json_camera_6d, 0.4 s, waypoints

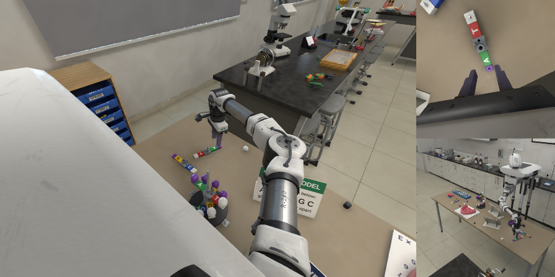R 39 4 863, -1 74 67, -39 -62 68, 40. Base. Head 44 43. Camera 661, 0 -73 -68
{"arm": {"position": [0.039, 0.004, 0.863], "rotation": [-0.921, 0.252, -0.298, -0.390, -0.623, 0.679], "gripper": 0.040}, "base": [0.000, 0.000, 0.000], "head": [0.765, 0.750]}

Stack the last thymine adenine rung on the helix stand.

{"arm": {"position": [0.031, 0.044, 0.899], "rotation": [-0.873, 0.321, -0.366, -0.487, -0.596, 0.639], "gripper": 0.040}, "base": [0.000, 0.000, 0.000], "head": [0.765, 0.750]}
